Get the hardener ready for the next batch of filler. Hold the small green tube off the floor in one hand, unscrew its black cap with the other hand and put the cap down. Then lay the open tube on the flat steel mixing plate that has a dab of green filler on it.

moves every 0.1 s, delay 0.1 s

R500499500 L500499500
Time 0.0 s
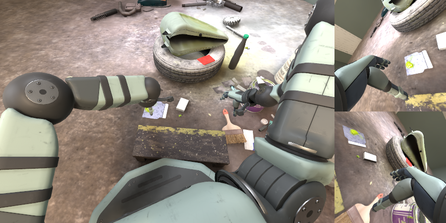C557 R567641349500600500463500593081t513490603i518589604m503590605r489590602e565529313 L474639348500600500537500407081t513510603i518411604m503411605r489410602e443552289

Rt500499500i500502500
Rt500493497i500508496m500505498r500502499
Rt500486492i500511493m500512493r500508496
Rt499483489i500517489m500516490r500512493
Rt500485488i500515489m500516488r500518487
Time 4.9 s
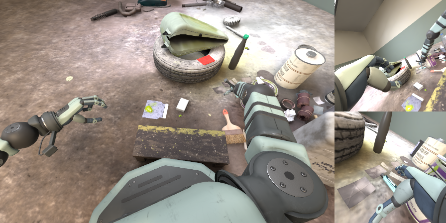C557 R600680409480590538580493560081t513469589i518610590m503611591r489611588e570595324 L441605316568568527464564432037t513485605i520436605m505436605r491466556e373561229

R500513500e500514501 L500514500e500516500
R500515500e500516501 L500515499e500518499
R500509500e500512500 L500509499e500511500
hold
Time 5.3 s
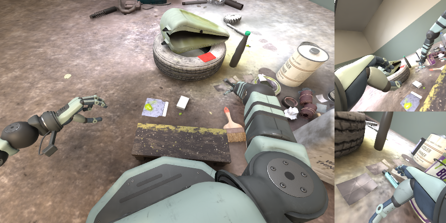C557 R602679407480590538580493560081t513469589i518610590m503611591r489611588e573593322 L445604313568568527464563432037t513485605i520436605m505436605r491466556e377560226

L500500500
hold
hold
R499499500
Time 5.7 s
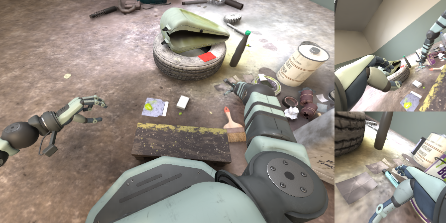C557 R602679407480590538580493560081t513469589i518610590m503611591r489611588e573594322 L445604313568568527464564432037t513485605i520436605m505436605r491466556e377560226

R499500500
R498502500
R497503500500500501500
R496503500501500502500
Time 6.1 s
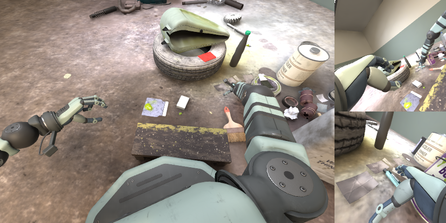C557 R602680407480590538580493560081t513469589i518610590m503611591r489611588e573595322 L445604313568568527464564432037t513485605i520436605m505436605r491466556e377560226

R496504499
R497504500
R499504500
R500504500
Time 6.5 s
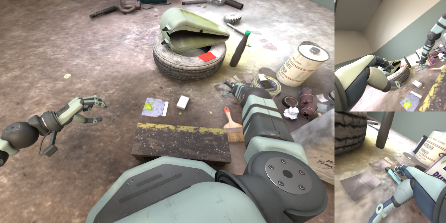C557 R601682407478590538580494560081t513469589i518610590m503611591r489611588e572597321 L445604313568568527464563432037t513485605i520436605m505436605r491466556e377560226

R500503500
R500502499
R500502499
R500502499
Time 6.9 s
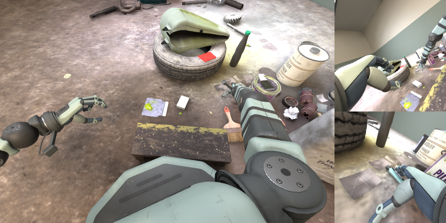C557 R601683407478590538580494560081t513469589i518610590m503611591r489611588e571600320 L445604313568568527464564432037t513485605i520436605m505436605r491466556e377560226

R499502499
R499502498m500499500
R499502498
R499502498
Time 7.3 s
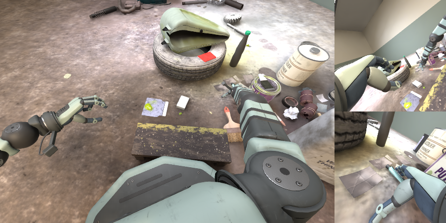C557 R601685407478590539580494560081t513469589i518610590m503611591r489611588e571602319 L445604313568568527464564432037t513485605i520436605m505436605r491466556e377560226

R499502499
R500499500
hold
hold
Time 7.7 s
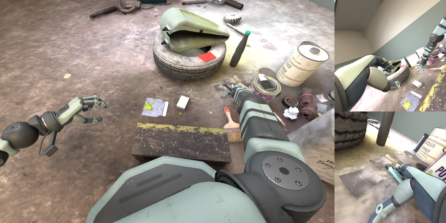C557 R601685407478590538580494560081t513469589i518610590m503610591r489611588e571603319 L445604314568568527464564432037t513485605i520436605m505436605r491466556e377560226

hold
hold
Rt499500500
hold
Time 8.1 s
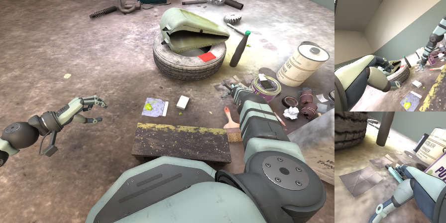C557 R601685407478590538580494560081t513469589i518610590m503610591r489611588e571602319 L445604313568568527464564432037t513485605i520436605m505436605r491466556e377560226

R498498499498501500500
R496497497495504500500
R493496494493506499500
R491496491492508499500
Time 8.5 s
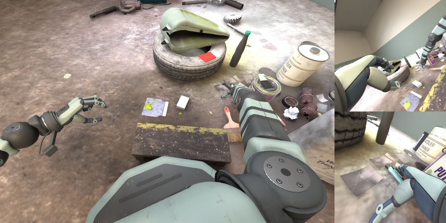C557 R599685406479591535582497557081t512469589i518610590m503610591r489611588e570600320 L445604313568568527464564432037t513485605i520436605m505436605r491466556e377560226

R490497489492508498500
R490498488492508498500
R490498488492507498500
R490498488493506499500
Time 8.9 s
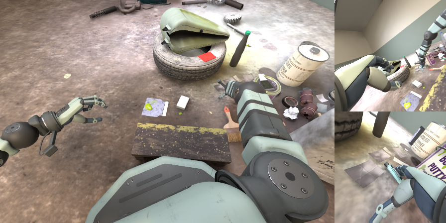C557 R595684401485595526588501548081t512469589i518610590m503610591r489611588e566593324 L445604313568568527464564432037t513485605i520436605m505436605r491466556e377560226

R492499491495503499500
R496499496497501500500
hold
R500499500500500500500
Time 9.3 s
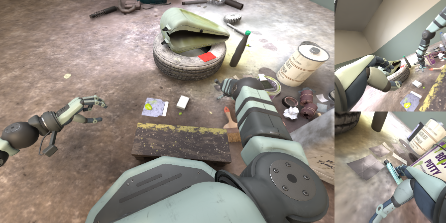C557 R593684398487597520590503544081t512469589i518610590m503610591r489611588e564590326 L445604313568568527464564432037t513485605i520436605m505436605r491466556e377560226

hold
hold
R501500502501498500500
R503500506503494499500
R503500510504491499500
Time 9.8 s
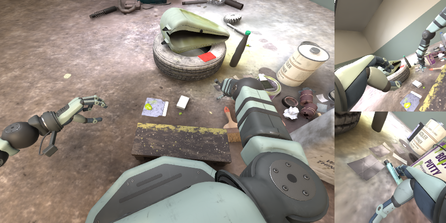C557 R593684398487597521589503545081t512469589i518610590m503610591r489611588e564591326 L445604313568568527464564432037t513485605i520436605m505436605r491466556e377560226

R502500513504489499500
R500501513503490499500
R498501511502493500500
R495500506501496500500
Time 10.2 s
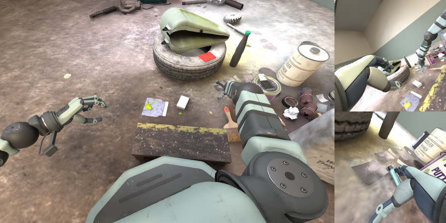C557 R594685403485596523582499557081t512469589i518610590m503610591r489611588e565595324 L445604313568568527464564432037t513485605i520436605m505436605r491466556e377560226

R495499500
R496498496499500500500
R499498492498502500500
R500498490498503499500
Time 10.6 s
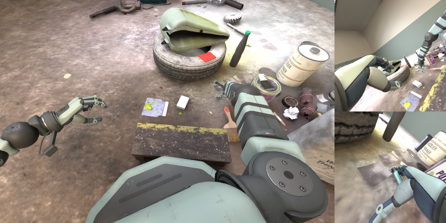C557 R592685404484596523580499560081t512469589i518610590m503610591r489611588e564596324 L445604313568568527464564432037t513485605i520436605m505436605r491466556e377560226

R501499489498504499500
R501499489497504500500
R501499490497503500500
R500498493498502500500
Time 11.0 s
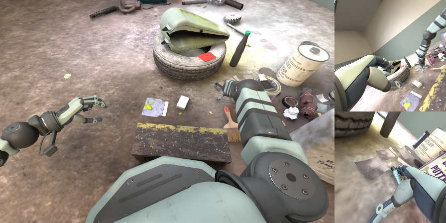C557 R592685400486597520583500556081t512469589i518610590m503610591r489611588e565591325 L445604313568568527464564432037t513485605i520436605m505436605r491466556e377560226

hold
hold
hold
hold
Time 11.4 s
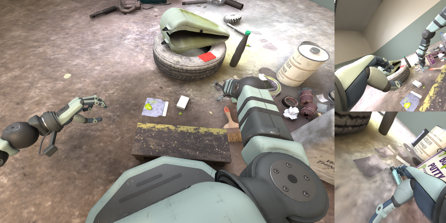C557 R592685398487597519584501554081t512469589i518610590m503610591r489611588e565589326 L445604313568568527464564432037t513485605i520436605m505436605r491466556e377560226

R497499498499501499500
R493498496498502499500
R488498496498504500500
R487498495498505500500
R486499495497504500500
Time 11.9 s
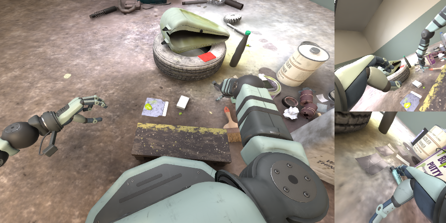C557 R590685397488598517586502552081t512469589i518610590m503610591r489611588e563588326 L445604313568568527464564432037t513485605i520436605m505436605r491466556e377560226

R487499494497503500500
R488499495498503499500
R490498496
R495493498499501499500
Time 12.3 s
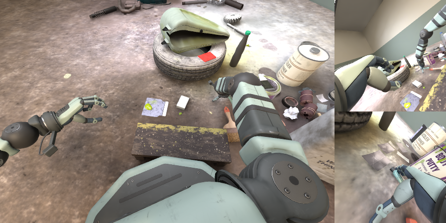C557 R584685394489598514588503547081t512469589i518610590m503610591r489611588e559586327 L445604313568568527464564432037t513485605i520436605m505436605r491466556e377560226

R502487500498500499500
R508480503496499497500
R514476506495499495500
R519479509494499494500
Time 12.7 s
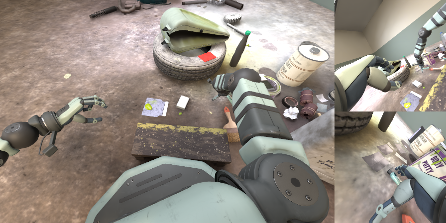C557 R585680394491599511588502547081t512469589i518610590m503610591r489611588e559583328 L445604313568568527464564432037t513485605i520436605m505436605r491466556e377560226

R522487509494499495500
R519494507496499496500
R513497505
hold
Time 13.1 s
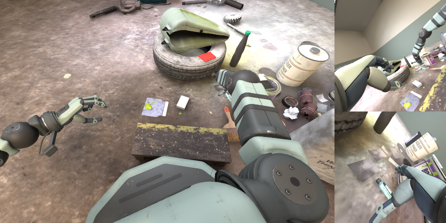C557 R593674398499600503588500548081t512469589i518610590m503610591r489611588e558585328 L445604313568568527464564432037t513485605i520436605m505436605r491466556e377560226

R502499500500500500500
hold
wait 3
R500498499
hold
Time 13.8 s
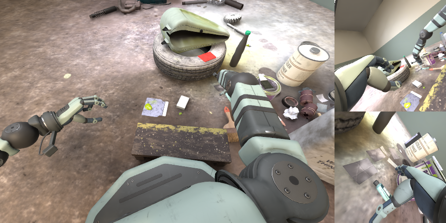C557 R595674398499600503588499548081t512469589i518610590m503610591r489611588e559587327 L445604313568568527464564432037t513485605i520436605m505436605r491466556e377560226

hold
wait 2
Rt501502502i500497503m500499501r500498501
R500499500t501507507i501491508m501494505r500479509
Rt501514512i502487511m501488510r500442503
